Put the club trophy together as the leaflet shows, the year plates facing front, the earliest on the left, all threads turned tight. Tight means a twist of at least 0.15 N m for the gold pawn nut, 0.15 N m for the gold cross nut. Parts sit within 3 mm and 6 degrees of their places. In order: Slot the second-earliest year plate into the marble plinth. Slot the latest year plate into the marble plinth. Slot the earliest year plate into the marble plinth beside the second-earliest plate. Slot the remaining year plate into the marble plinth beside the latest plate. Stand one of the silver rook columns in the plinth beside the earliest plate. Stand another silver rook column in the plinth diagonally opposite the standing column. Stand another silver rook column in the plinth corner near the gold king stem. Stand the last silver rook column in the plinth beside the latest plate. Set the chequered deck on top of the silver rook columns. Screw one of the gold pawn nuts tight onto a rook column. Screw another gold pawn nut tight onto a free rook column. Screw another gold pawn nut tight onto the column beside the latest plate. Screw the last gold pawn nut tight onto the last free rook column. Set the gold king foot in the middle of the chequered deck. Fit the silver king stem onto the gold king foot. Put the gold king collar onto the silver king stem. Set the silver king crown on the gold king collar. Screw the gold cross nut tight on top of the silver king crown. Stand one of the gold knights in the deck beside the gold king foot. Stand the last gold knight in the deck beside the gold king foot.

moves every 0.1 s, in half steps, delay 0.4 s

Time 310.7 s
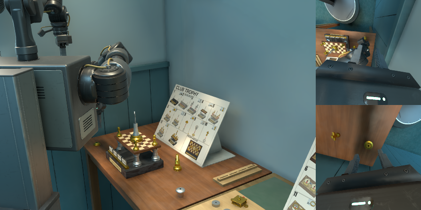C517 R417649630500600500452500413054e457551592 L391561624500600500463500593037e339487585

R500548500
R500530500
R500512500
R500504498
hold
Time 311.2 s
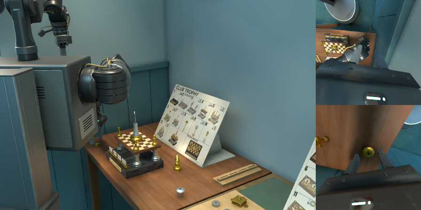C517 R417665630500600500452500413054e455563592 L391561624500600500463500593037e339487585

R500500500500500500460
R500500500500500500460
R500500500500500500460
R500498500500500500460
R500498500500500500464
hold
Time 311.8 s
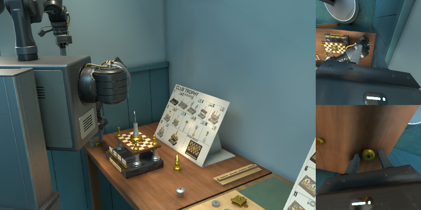C517 R417668630500600500452500413054e454567592 L391561624500600500463500593037e339487585

R500498500
R500486500
R502468500
R508444508500494500500
R517422519500488500500
R532412535498484500500
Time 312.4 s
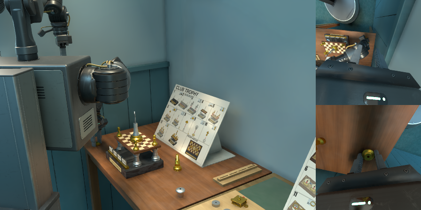C517 R417668630500600500452500413034e454567592 L391561624500600500463500593037e339487585

R544414546498484500500
R551420556500486500500
R555422560500486500500
R555426560500484500500
R548434554500486500500
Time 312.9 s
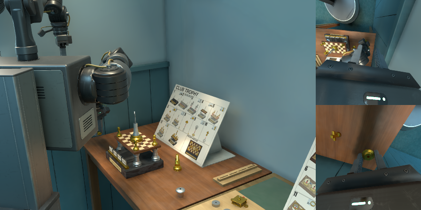C517 R420652634500600500458500409034e457555592 L391561624500600500463500593037e339487585

R536448542502490500500
R525466529502492500500
R513482515
hold
hold
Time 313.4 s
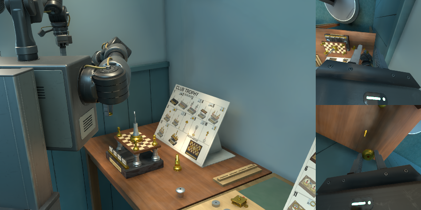C517 R434633649499600500471499404034e456546592 L391561624500600500463500593037e339487585

hold
hold
B499500497
B498500488
B496500474
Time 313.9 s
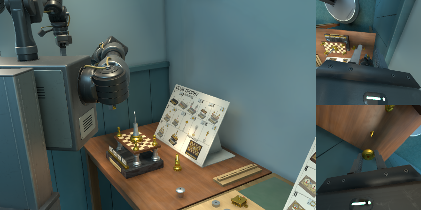C517 R437628653500600500474500403034e453545591 L391561624500600500463500593037e339487585

R504500498 L504500498 B494500459
B492500448
R506498498 L508498498 B490501438
R504498498 B488501432
B488501427
B488501426
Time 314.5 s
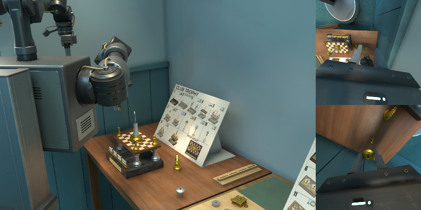C517 R447628649500600500468500405034e460545586 L399561623500600500469501595037e345487587

B488501426
B488501428
B489501434
B490501443
B492500453
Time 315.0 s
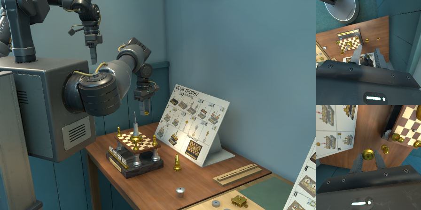C517 R484628624500600501445500417034e480545560 L431561611500600500495500600037e369487591

L496500502 B494500465
R496500502 B497500477
R496500504 B499500490
L496500502
R498500502498500500500 L496500502
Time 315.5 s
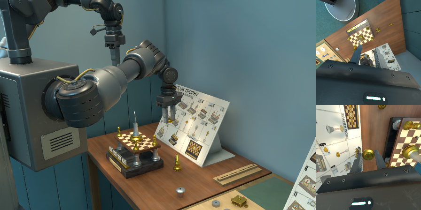C517 R511628594500600501427500432034e492545534 L456560594500600500518500598037e391487589

hold
hold
hold
hold
hold
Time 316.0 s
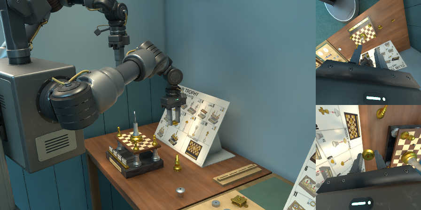C517 R514628589500600500424500435034e492545529 L459561592500600500522500597037e395487589

hold
R498486500500508500500 L487500513
R494472498500518500500 L473500527
R476452495500532500500 L450500548
R456438490500542500500 L435502563
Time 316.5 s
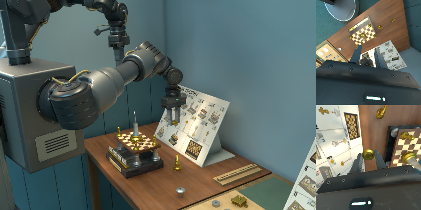C517 R514628589500600500424500435034e492545530 L459561591500600500522500598037e394487589

R435436485500544500500 L442502557
R421442480498544500500e511438473 L460500538
R413452476498544500500e501434476 L483500517
R411458476500544502500e495440480 L496498502
R409464476500540502500e491452484
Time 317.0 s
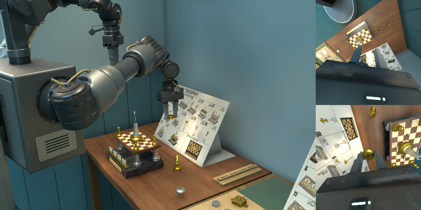C517 R510619589500600501412500452034e493539528 L451561601500600500522500598037e386487594

R409468478500538502500e484458491
R415478480498542500500e484474497
R425490483498544502500e488494505
R454504490500536502500e496508506
R482512495500526502500
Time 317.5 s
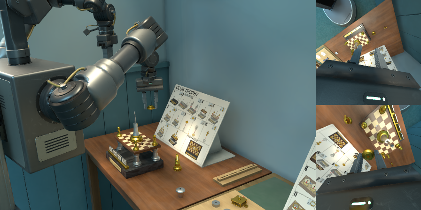C517 R487606583500600501401500490034e494523522 L445561606500600500522500598037e382488597

L502500500
R500504500500504500500
hold
hold
hold
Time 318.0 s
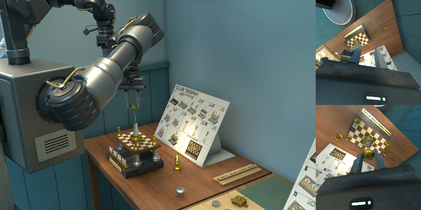C517 R472604580500600500403500523034e491521522 L445561606500600500522500598037e382488597

R502500498
hold
hold
hold
hold
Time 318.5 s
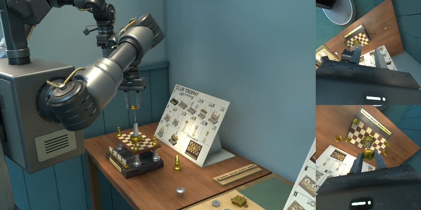C517 R472605580500600500403500525034e491522522 L445561606500600500522500598037e382488597

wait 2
R500502500
R500506502
R502510502
R502510502
R502510500
R500510500
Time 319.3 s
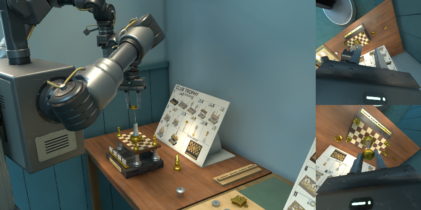C517 R472605580500600500403500524034e492522522 L445561606500600500522500598037e382488597

R500510500
R500510500
R500508500
hold
hold
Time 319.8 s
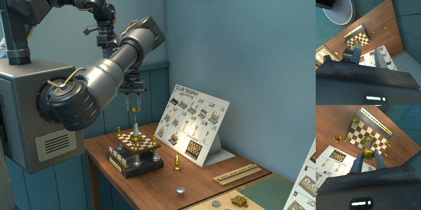C517 R472608580500600500403500524034e492524523 L445561606500600500522500598037e382488597

hold
R498516500
R500534500
R500548500
R500552500
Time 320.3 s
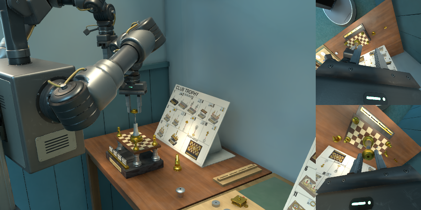C517 R472610580500600500403500524034e492525523 L445561606500600500522500598037e382488597

R500542500
R500526500
R500510500
hold
hold
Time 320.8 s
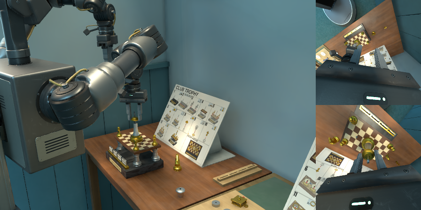C517 R472620580500600500403500524034e494531525 L445561606500600500522500598037e382488597

hold
R500500500500500500515
hold
hold
hold
R500492498
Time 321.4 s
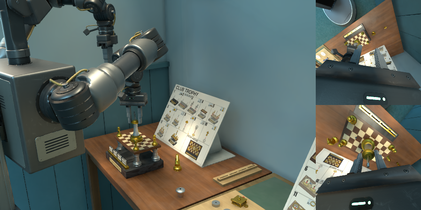C517 R472622580500600500403500524034e494533526 L445561606500600500522500598037e382488597

R500476498
R502452498500502500500e494462490
R504424494500504500500
R515422473500508500500
R534448444500510500500e540446448
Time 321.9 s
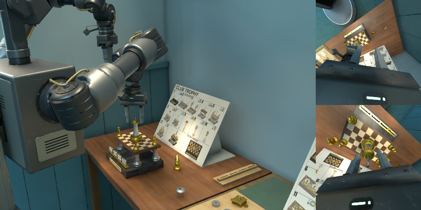C517 R472621580500600500403500524049e494533525 L445561606500600500522500598037e382488597

R549488424498510500500e561464437
R552524416498510500500e573496441
R550546418500508502500e578522444
R550556418500508500500e575530443
R548556420500508500503e568530443
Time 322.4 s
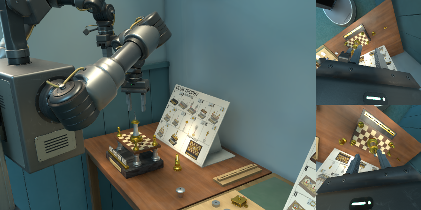C517 R477606573501600500405500530049e497521518 L445561606500600500522500598037e382488597

R548554418498508500500
R548554418498506500500
R550556420500506500500
R550556420500506500500
R548554420500508500500
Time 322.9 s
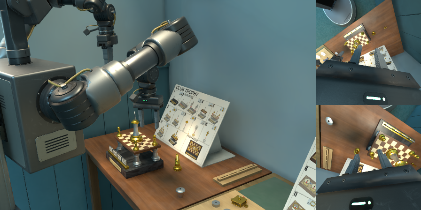C517 R490618551500600500407500537052e516525503 L445561606500600500522500598037e382488597

R548554418500508500500e543532428
R548554418500508500500
R549552422498506500500
R547552424498506500500
R539542436500506500500
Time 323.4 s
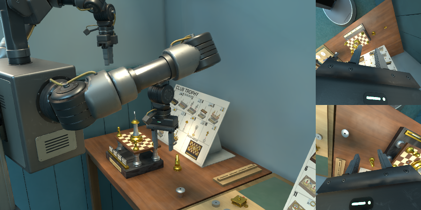C517 R503633529500600500410500543052e531535485 L445561606500600500522500598037e382488597

R528532453
R517518473
hold
hold
hold
